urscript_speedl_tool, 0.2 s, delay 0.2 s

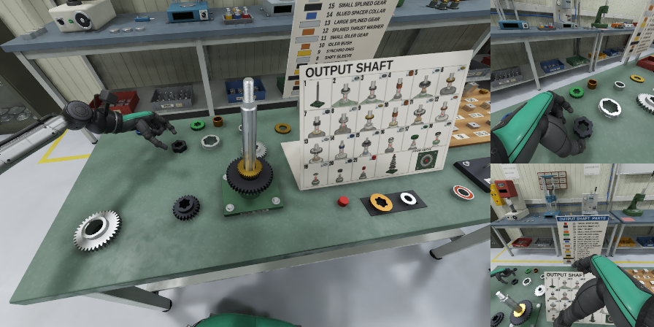R 300 -30 279, -61 79 7, 11 0 99, 96, tips 15 -12 123, 21 106 124, 4 106 125, -13 107 122, -28 104 102. L -256 387 456, 61 79 -8, -13 -1 -99, 37, tips 15 -11 125, 15 -82 126, 6 -43 74, -10 -40 66, -21 -39 60. Base. Camera 431, -2 75 66, 100 3 0

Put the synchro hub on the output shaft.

speedl(in_tool([0.000, 0.000, 0.000, 0.00, 0.00, 0.00]), a=5) # right
rq_move(0) # right
set_thumb([0.000, 0.000, 0.000]) # right
set_index([0.000, 0.000, 0.000]) # right
set_middle([0.000, 0.000, 0.000]) # right
set_ring([0.000, 0.000, 0.000]) # right
set_little([0.000, 0.000, 0.000]) # right
speedl(in_tool([0.000, 0.000, 0.000, 0.00, 0.00, 0.00]), a=5) # left
rq_move(156) # left
set_thumb([0.000, 0.000, 0.000]) # left
set_index([0.000, 0.000, 0.000]) # left
set_middle([0.000, 0.000, 0.000]) # left
set_ring([0.000, 0.000, 0.000]) # left
set_little([0.000, 0.000, 0.000]) # left
set_base([0.000, 0.000, 0.00])
